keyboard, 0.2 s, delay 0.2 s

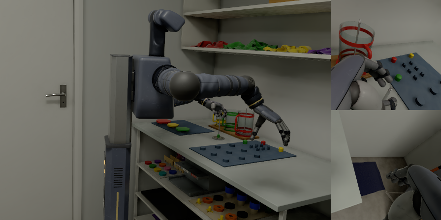R 400 324 1236, 0 100 0, 96 0 -29, 96, tips 15 -12 123, 21 106 124, 4 106 125, -13 107 122, -28 104 102. L 366 415 2115, 18 57 -80, -98 1 -22, 27, tips 15 -26 124, 24 -67 125, 6 -68 125, -10 -40 66, -22 -39 60. Base. Camera 565, 1 19 98, 100 -5 0

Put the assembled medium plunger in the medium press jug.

L> x11 thumb 0 -2 0 index 0 2 0 middle 0 3 0
